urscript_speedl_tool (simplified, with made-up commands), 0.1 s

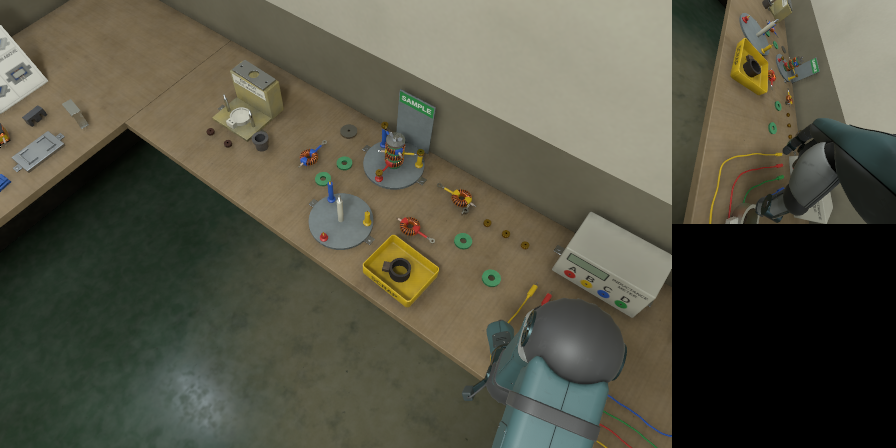R 312 1107 356, 40 91 3, -7 0 100, 47, tips 15 5 125, 15 89 126, 6 44 74. Base. Camera 1279, -4 85 52, 100 5 0

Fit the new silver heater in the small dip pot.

speedl(in_tool([0.000, 0.000, 0.000, 0.00, 0.00, 0.00]), a=5)
rq_move(131)
set_thumb([0.000, 0.000, 0.000])
set_index([0.000, 0.000, 0.000])
set_middle([0.000, 0.000, 0.000])
set_base([-0.159, 0.000, -0.02])
